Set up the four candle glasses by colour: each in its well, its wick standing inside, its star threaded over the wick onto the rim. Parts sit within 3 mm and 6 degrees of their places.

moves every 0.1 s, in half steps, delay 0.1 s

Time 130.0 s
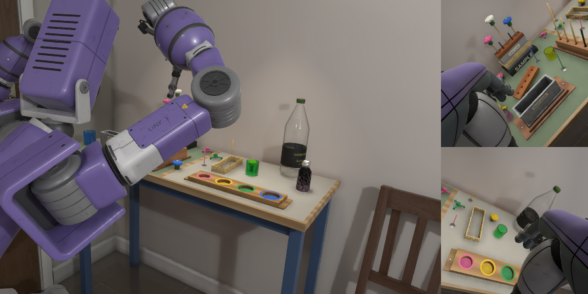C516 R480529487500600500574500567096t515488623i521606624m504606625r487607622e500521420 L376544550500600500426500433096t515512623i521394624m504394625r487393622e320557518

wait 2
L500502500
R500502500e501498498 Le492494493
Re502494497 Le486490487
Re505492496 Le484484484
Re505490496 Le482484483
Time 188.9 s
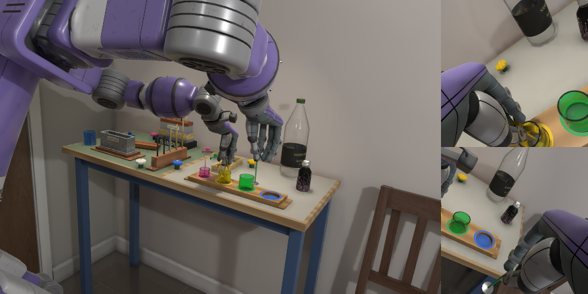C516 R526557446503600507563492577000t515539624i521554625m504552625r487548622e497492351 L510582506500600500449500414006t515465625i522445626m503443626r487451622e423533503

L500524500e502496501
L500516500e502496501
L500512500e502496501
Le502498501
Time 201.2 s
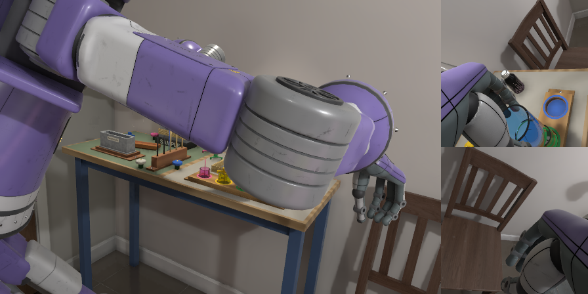C516 R575569401500600500590500543016t515532624i521562625m504562625r487563622e516516324 L519555492500600500402500478044t515483624i521424626m503424626r487430622e433511532

hold
L525516494500506500500
L550534485500510500500
L572554480500514500500
L578568478500516500500
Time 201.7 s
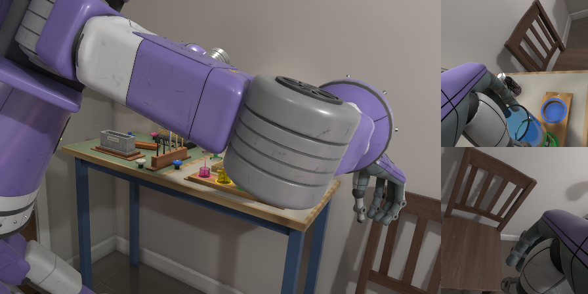C516 R575569401500600500590500543016t515532624i521562625m504562625r487563622e516516324 L523559490500600500402500482044t515483624i521424626m503424626r487430622e438513531

L574584481500516500500
L566592483501514498500
L550578485501512498500e539532472
L538558487501508498500
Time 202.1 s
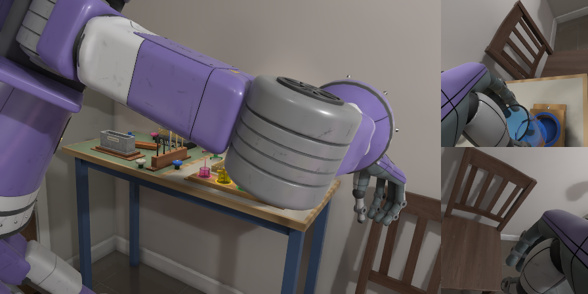C516 R575569401500600500590500543016t515532624i521562625m504562625r487563622e516516324 L538575486500600500400500492044t515483624i521424626m503424626r487430622e450522524

L522528494501504498500t500484497m501506498
hold
hold
hold
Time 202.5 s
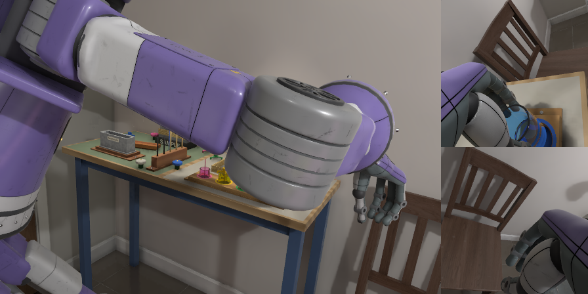C516 R575569401500600500590500543016t515532624i521562625m504562625r487563622e516516324 L543582485500600500400500496044t515483624i521424626m504424625r487430622e454525521

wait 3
L500498500
hold
hold
L500512500
L500526500
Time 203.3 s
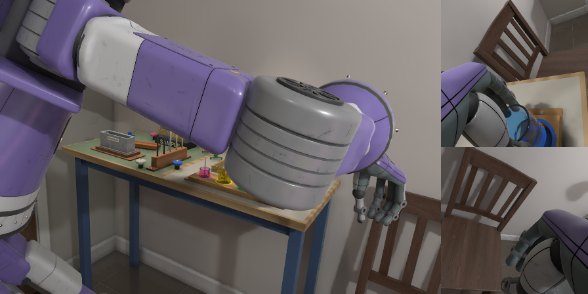C516 R575569401500600500590500543016t515532624i521562625m504562625r487563622e516516324 L543582485500600500400500496044t514483624i521424626m504424625r487430622e454525521

L500530500
L500524500
L500518500
L500512500t502484497
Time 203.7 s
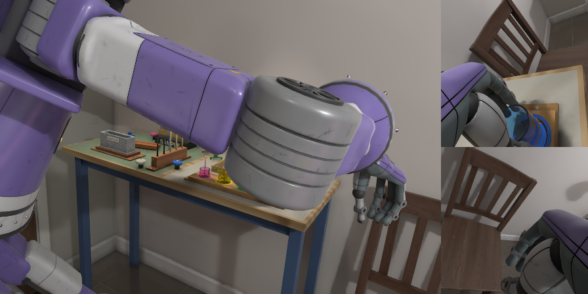C516 R575569401500600500590500543016t515532624i521562625m504562625r487563622e516516324 L543588485500600500400500496044t514483624i521424626m504424625r487430622e454527520

hold
hold
hold
L500502500t501492499i500505499m500503499
Lt499500500i500501500m500501500
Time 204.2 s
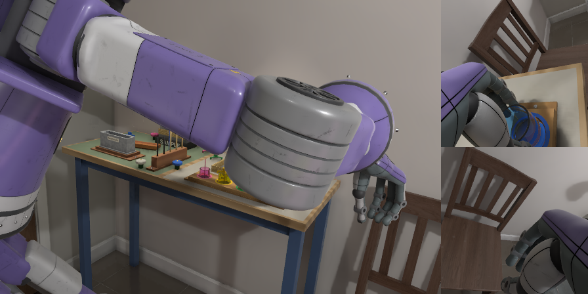C516 R575569401500600500590500543016t515532624i521562625m504562625r487563622e516516324 L543589485500600500400500496044t515483624i521424626m504424625r487430622e454528520

Lt500501500i500499500m500499500r500499500
Lt500501500i500498500m500498500r500498500
Lt500501500i500497500m500497500r500497500
L500498500t500502500i500497500m500497500r500496500
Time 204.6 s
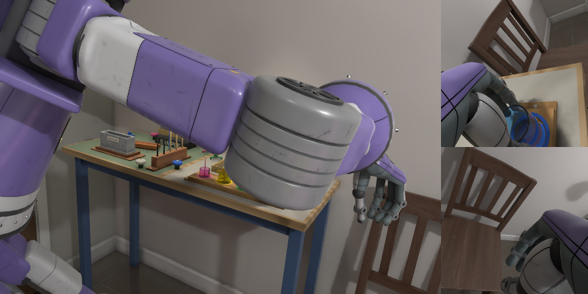C516 R575569401500600500590500543016t515532624i521562625m504562625r487563622e516516324 L543589485500600500400500496048t515485625i521422626m504422625r487428622e454528520

L500482500t500507500i500493500m500493500r500488500
L500462500t500506500r500488500
L500440500i500497500
L500432500t500501500m500499500e502466513
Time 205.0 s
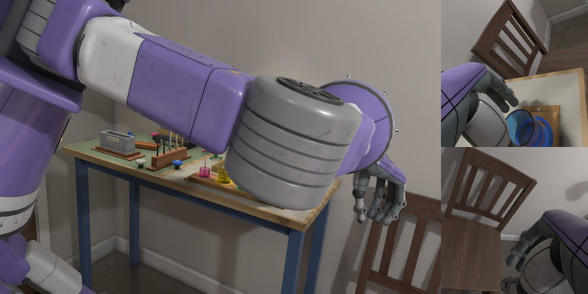C516 R575569401500600500590500543016t515532624i521562625m504562625r487563622e516516324 L543584485500600500400500496061t515491625i521415626m504416625r487416622e454527520

L500450500
L500480500
hold
hold
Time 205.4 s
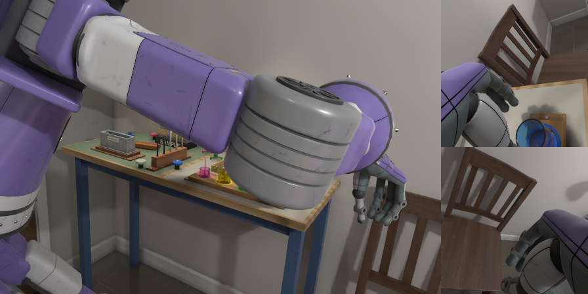C516 R575569401500600500590500543016t515532624i521562625m504562625r487563622e516516324 L543576485500600500400500496061t515492625i521415626m504415625r487415622e454522522

L483492520500490500500t500497500i500502500m500503500r500503500
L463484543500478500500t500492500i500508500m500508500r500508500
L445472563500468500500t500488500i500511500m500512500r500512500
L437464572500464500500t500489500i500512500m500512500r500512500
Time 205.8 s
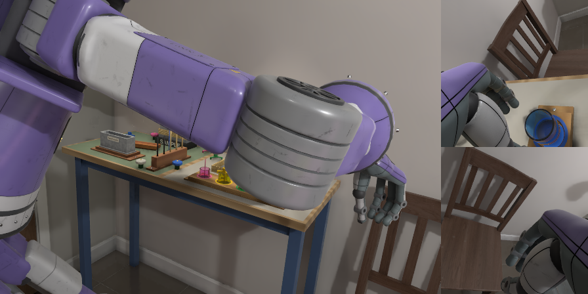C516 R575569401500600500590500543016t515532624i521562625m504562625r487563622e516516324 L539574490500600500401500486051t515486625i521421626m504421625r487420622e450521524

L431458578499460502500t500490500i500513500m500512500r500513500
L430458580499460502500t500490500i500509500m500510500r500506500e430462529
L432458576500460500500t500491500i500507500m500506500r500506500
L434456577500460500500t500496500m500503500
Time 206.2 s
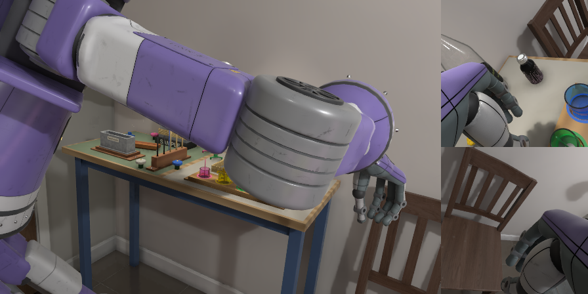C516 R575569401500600500590500543016t515532624i521562625m504562625r487563622e516516324 L525565506500600500408500460023t515473625i521435626m504435626r487433622e436516530

L434456577499460502500t500498499i500503499
L431456578499460502500t500498500i500501500
L432458576500460500500
L431460578502460501500t500499500
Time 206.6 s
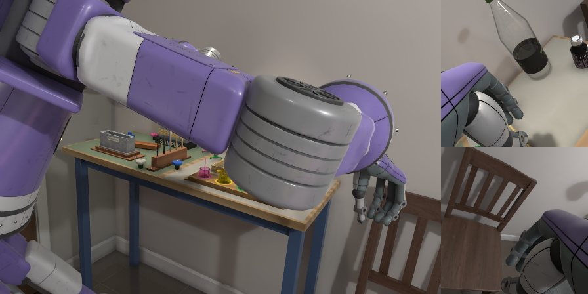C516 R575569401500600500590500543016t515532624i521562625m504562625r487563622e516516324 L511556522500600499424500435017t515469624i521438626m504437626r487436622e423508534

L432464576501462503500
L434464577499460502500
L433466579500458500500
L434472577500460500500
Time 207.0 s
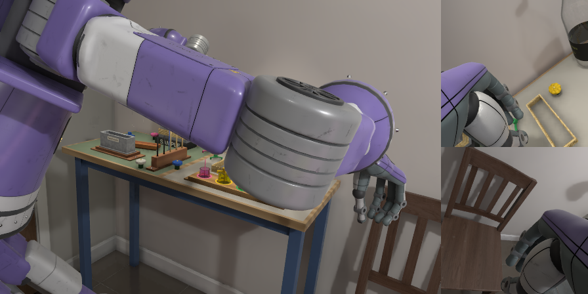C516 R575569401500600500590500543016t515532624i521562625m504562625r487563622e516516324 L497549538500600499445499416016t515469624i521438626m504437626r487436622e410502534

L430476580502460501500
L432480576502460501500
L432486576500460500500
L431492578499460502500
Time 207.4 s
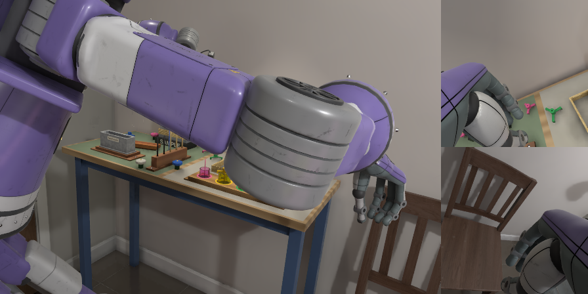C516 R575569401500600500590500543016t515532624i521562625m504562625r487563622e516516324 L482544557500600500475500403016t515469624i521438626m504437626r487436622e399495532

L433500579499460502500
L433506579502460501500
L434518577502460501500
L432532576502460501500
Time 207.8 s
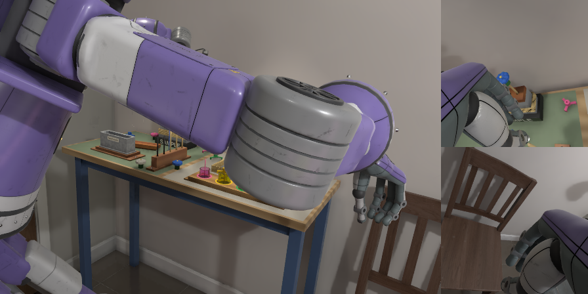C516 R575569401500600500590500543016t515532624i521562625m504562625r487563622e516516324 L470544571500600499500499400016t515469624i521438626m504437626r487436622e395493530

L434550573500462500500
L439566569500464500500
L452584555502472501500
L464596542502478501500
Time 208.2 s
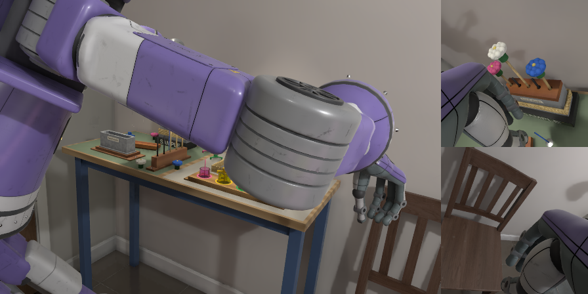C516 R575569401500600500590500543016t515532624i521562625m504562625r487563622e516516324 L457555586500600499526499403016t515469624i521438626m504437626r487436622e395493530

L479586525502488501500
L488564512502494501500
L495536504
hold
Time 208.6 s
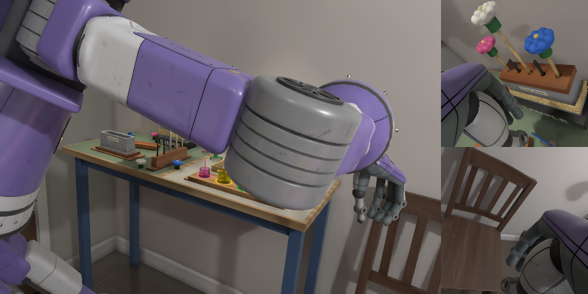C516 R575569401500600500590500543016t515532624i521562625m504562625r487563622e516516324 L452571591499600500534500406016t515469624i521438626m504437626r487436622e399497531

L500502500
hold
L500504500
L500520500
L501538498
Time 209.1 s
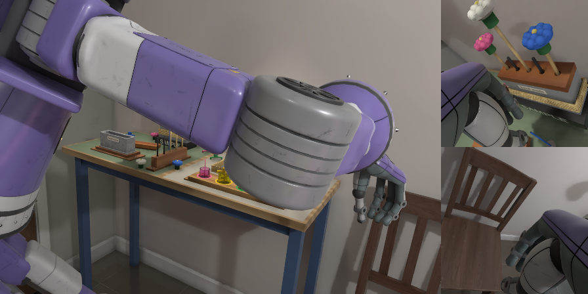C516 R575569401500600500590500543016t515532624i521562625m504562625r487563622e516516324 L452572591500600500534500406016t515469624i521438626m504437626r487436622e399498532

L500544500
L500540500
L500528500
L500516500
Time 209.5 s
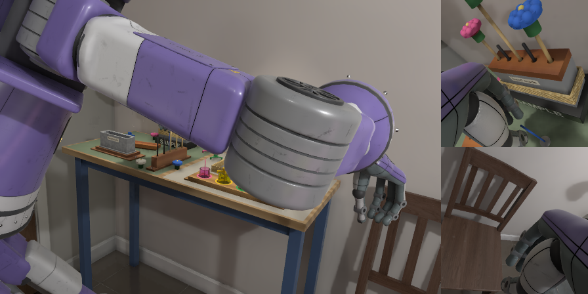C516 R575569401500600500590500543016t515532624i521562625m504562625r487563622e516516324 L453580591499600500534500406016t515469624i521438626m504437626r487436622e401501532

hold
hold
hold
Lt500495500i500507500m500506500r500506500
hold
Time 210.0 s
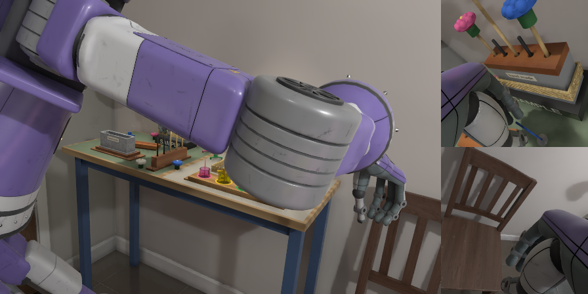C516 R575569401500600500590500543016t515532624i521562625m504562625r487563622e516516324 L452582591499600500534500406016t515469624i521438626m504437626r487436622e402501532

Lt500495500i500508499m500506499r500506499
Lt500496500i500507499m500506499r500506499
Lt500496500m500505500r500506500
Lt500496500m500504500r500505500
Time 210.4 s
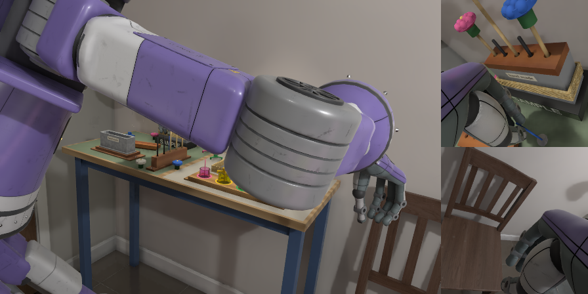C516 R575569401500600500590500543016t515532624i521562625m504562625r487563622e516516324 L453582591500600500534500406002t515463624i521447626m504445625r487444621e402501532

L500502500t500499499i500501499m500498500r500505500
Lr500504500
L500492500
L500474500
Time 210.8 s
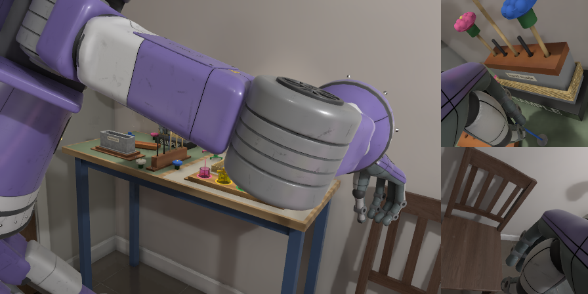C516 R575569401500600500590500543016t515532624i521562625m504562625r487563622e516516324 L452582591499600500534500406001t515462624i521448625m504445625r487451622e402501532

L498452496t501499500
L493432489
L491438488
L494466494
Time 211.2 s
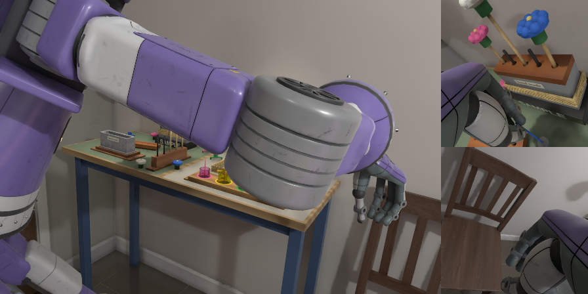C516 R575569401500600500590500543016t515532624i521562625m504562625r487563622e516516324 L452574590499600500534500406001t515462624i521448625m504445625r487452622e399498531

L498492499498500499500
hold
hold
L516478496500504500500
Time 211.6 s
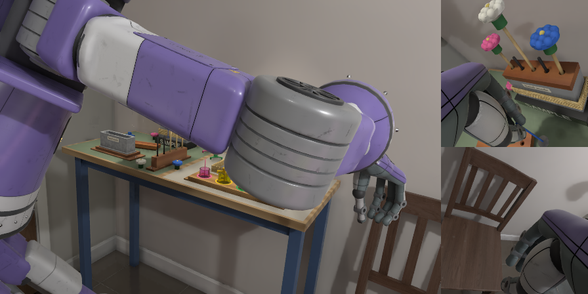C516 R575569401500600500590500543016t515532624i521562625m504562625r487563622e516516324 L451569589500600500534500406001t515462624i521448625m504445625r487452622e397495531

L538456490500512500500
L567450481500522500500
L590458474500530500500
L603468470500536500500
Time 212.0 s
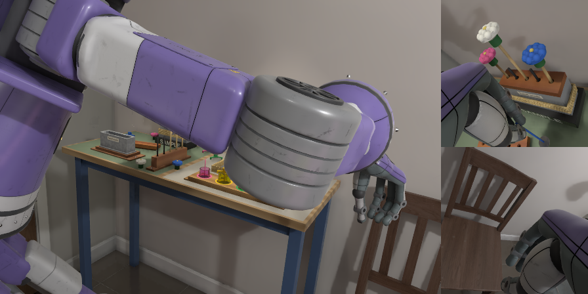C516 R575569401500600500590500543016t515532624i521562625m504562625r487563622e516516324 L458563587500600500526500404001t515462624i521448625m504445625r487452622e398496531

L605476466500538500500
L602482464500538500500
L603486463501538498500
L600492459501538498500
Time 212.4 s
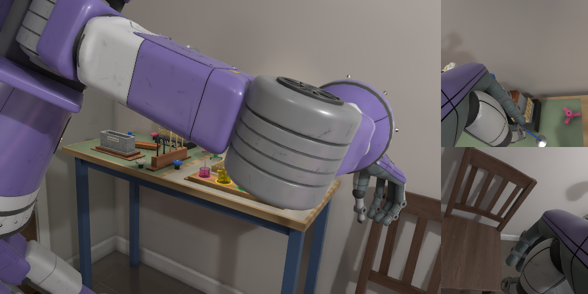C516 R575569401500600500590500543016t515532624i521562625m504562625r487563622e516516324 L479557580500600500501500400001t515462624i521448625m504445625r487452622e407502533

L596496454501538498500e551518504
L590498453501538498500
L590498448501540498500
L584502443500540500500
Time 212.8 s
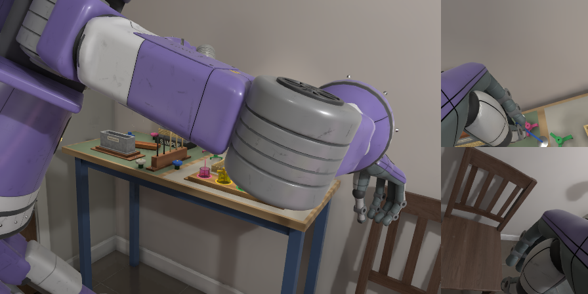C516 R575569401500600500590500543016t515532624i521562625m504562625r487563622e516516324 L499556571500600501474501404001t515462624i521448625m504445625r487452622e417506534

L578504441500538500500
L572504436498538499500
L567506433498536499500
L561508427499536497500
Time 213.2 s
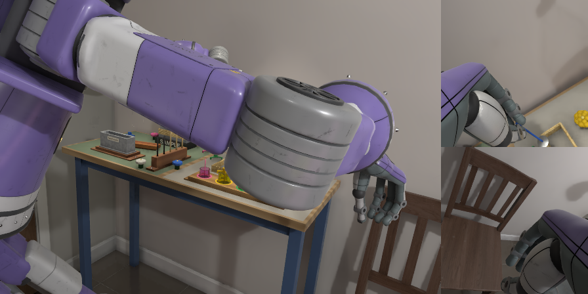C516 R575569401500600500590500543016t515532624i521562625m504562625r487563622e516516324 L516556558500600500448500415001t515462624i521448625m504445625r487452622e427510533

L557510422501538498500
L551510416500538500500e529508494
L549510413500538500500e532506493
L545510408498538499500
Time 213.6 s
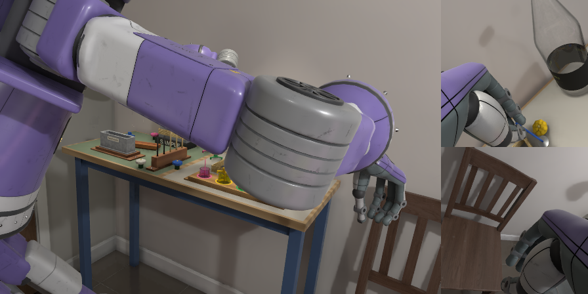C516 R575569401500600500590500543016t515532624i521562625m504562625r487563622e516516324 L529558540501600500425501434001t515462624i521448625m504445625r487452622e435513531

L540512403498538499500
L535512400500538500500
L533510399500538500500
L528510396498538499500
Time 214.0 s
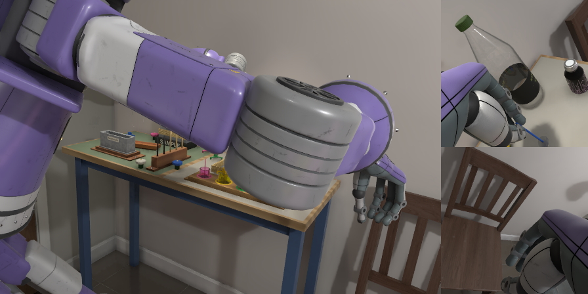C516 R575569401500600500590500543016t515532624i521562625m504562625r487563622e516516324 L536560522501600500411501454001t515462624i521448625m504445625r487452622e440516529

L527512395498538499500e536508486
L523512393500538500500
L523508398500536500500
L517506411498530499500
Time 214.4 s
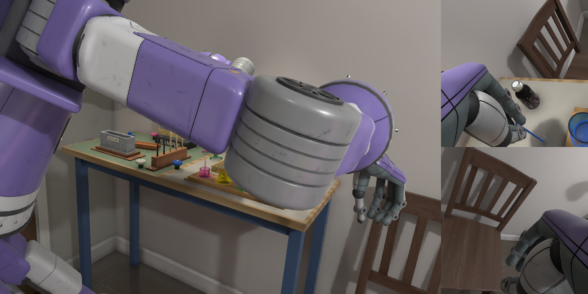C516 R575569401500600500590500543016t515532624i521562625m504562625r487563622e516516324 L541562501501600500402501480001t515462624i521448625m504445625r487452622e448518526

L512504435498520499500
L507502465500512500500
L502500489500504500500
hold
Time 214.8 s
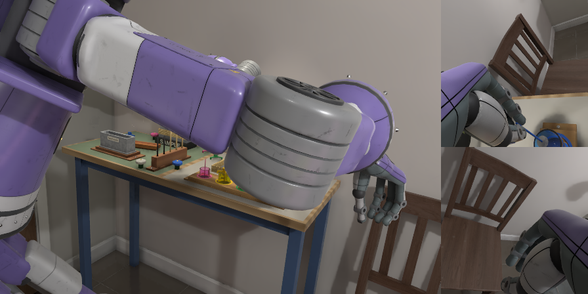C516 R575569401500600500590500543016t515532624i521562625m504562625r487563622e516516324 L544563486501600499400501496001t515462624i521448625m504445625r487452622e454521523

hold
hold
hold
L500524500
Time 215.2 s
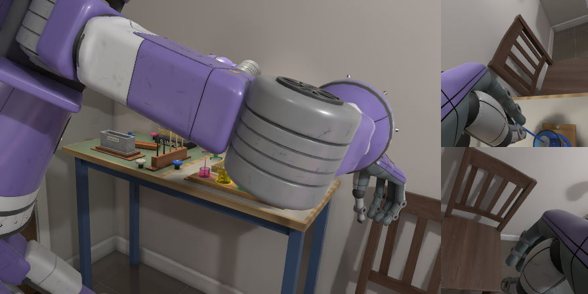C516 R575569401500600500590500543016t515532624i521562625m504562625r487563622e516516324 L544563486501600499400501496001t515462624i521448625m504445625r487452622e453521523

L500548500
L500562500
L500558500
L500550500
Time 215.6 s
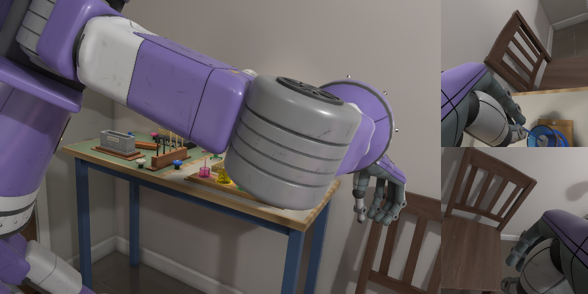C516 R575569401500600500590500543016t515532624i521562625m504562625r487563622e516516324 L544571486501600499400501496001t515462624i521448625m504445625r487452622e453524522

L501536498
L500524500
L502512501
hold
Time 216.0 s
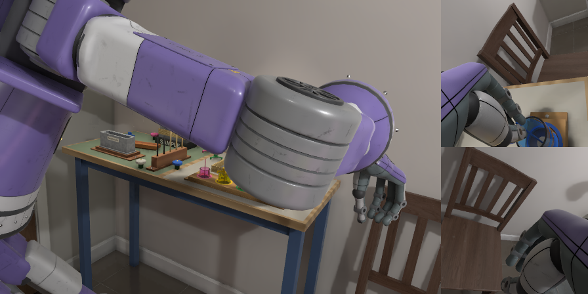C516 R575569401500600500590500543016t515532624i521562625m504562625r487563622e516516324 L544579486501600499400501496001t515462624i521448625m504445625r487452622e452528521

hold
hold
Rt500496500i500504500m500503500r500503500 L500502500
Lt500499500i500501500
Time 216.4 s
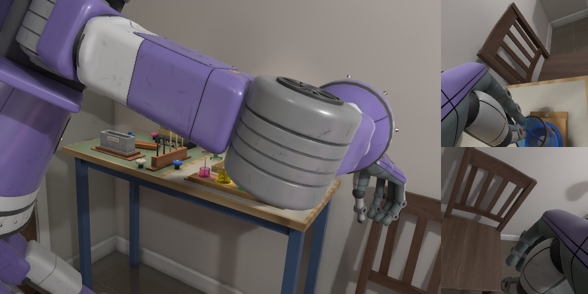C516 R575569401500600500590500543016t515532624i521562625m504562625r487563622e516516324 L544580486501600499400501496001t515462624i521448625m504445625r487452622e452528520

Lt500501500i500499500m500499500r500499500
Rt500499500 Lt500502500i500498500m500498500r500498500
Lt500503500i500497500m500497500r500497500
R499500502 L500498500t500504500i500495500m500496500r500495500
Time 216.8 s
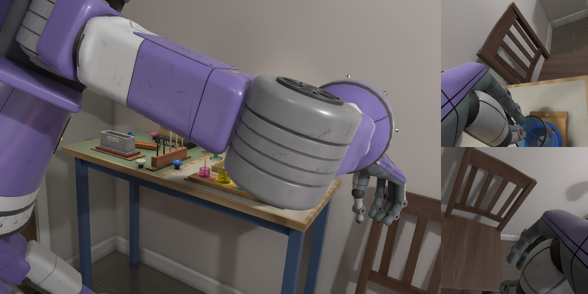C516 R575569401500600500590500543023t515528624i521566625m504565625r487566622e516516324 L544580486501600499400501496003t515463624i521447625m504444625r487451622e452528520

R490500508500496500500 L500482500t500509500i500489500m500491500r500487500e501486505
R479500516500492500500 L500460500t500507500
R468500523500490500500 L500442500t500504500r500492500
R463500527500488500500 L496436502r500494500
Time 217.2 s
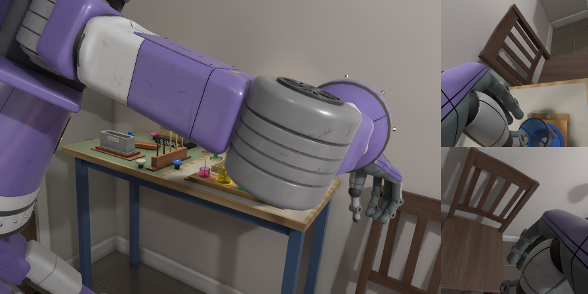C516 R573569402500600500589500545023t515528624i521566625m504565625r487566622e516516324 L544576486501600499400501496020t515471624i521437625m504436625r487439622e452526521

R461500531500488500500 L479436525502492501500
R462500529500488500500 L458442548501482503500
R461500531500486500500 L444442564500476500500
R461500531500486500500 L437448568500474500500
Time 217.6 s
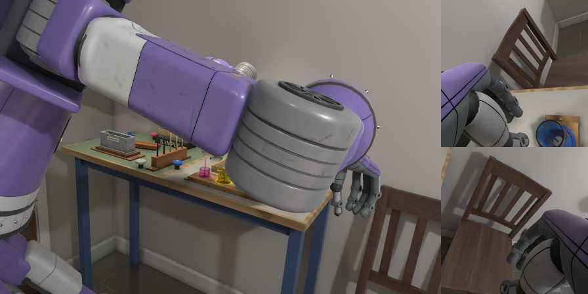C516 R565569408500600500585500553023t515528624i521566625m504565625r487566622e516517325 L540564491501600500400501490022t515472624i521435625m504434625r487434622e449520525

R461500531500486500500 L435448571501474503500i500499500e433458531
R461500531500488500500 L437446572501474503500
R461500531500488500500 L437446572499474502500
R462500529500488500500 L439448569499474502500
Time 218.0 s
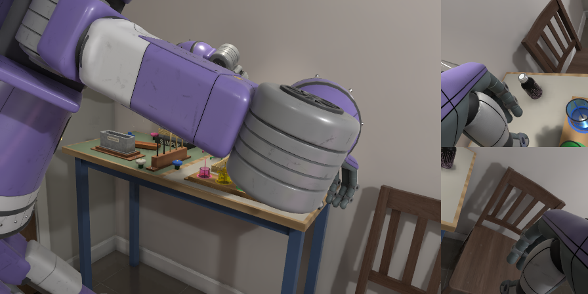C516 R557569414500600500580500560023t515528624i521566625m504565625r487566622e517518327 L528553505501600500404501472023t515472624i521434625m504434625r487434622e436513531

R468500523500490500500 L450456559499478502500
R477500516502492501500 L465470540502486501500
R488502509 L481486521502492501500
L493494508
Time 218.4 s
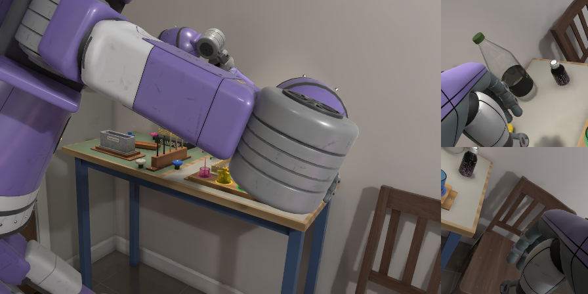C516 R551569419501600500575500566023t515528624i521566625m504565625r487566622e518519329 L517544517500600500409500458023t515472624i521434625m504434625r487434622e424507534

hold
hold
B500500501
B502502507
B507504517
